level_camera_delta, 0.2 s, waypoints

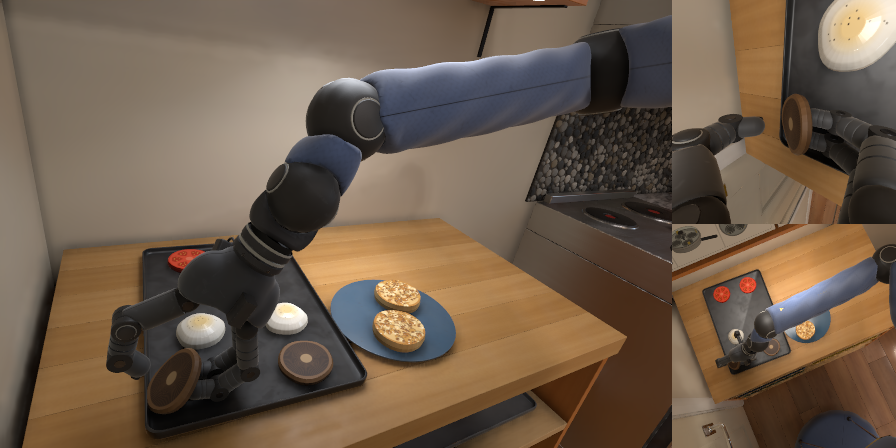R -144 367 327, -50 84 -22, 77 54 34, 45, tips 0 -34 159, 15 34 160, -15 33 160. Base. Camera 1282, 6 41 91, 99 -14 0

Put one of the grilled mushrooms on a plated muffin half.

R502501501498500504482t500512500i500490500m500489500 B500500500
